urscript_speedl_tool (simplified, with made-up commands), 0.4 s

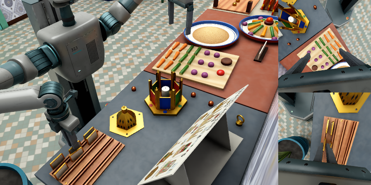R -317 740 543, 0 100 0, 82 0 -57, 14. L 155 552 1077, 0 100 0, -48 0 88, 128. Base. Camera 794, -5 67 74, 100 8 0

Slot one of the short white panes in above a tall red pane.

right: speedl(in_tool([0.001, -0.001, 0.028, 0.00, 0.00, 0.00]), a=5)
right: rq_move(227)
left: speedl(in_tool([0.000, 0.000, 0.000, 0.00, 0.00, 0.00]), a=5)
left: rq_move(0)
set_base([0.000, 0.000, 0.000])
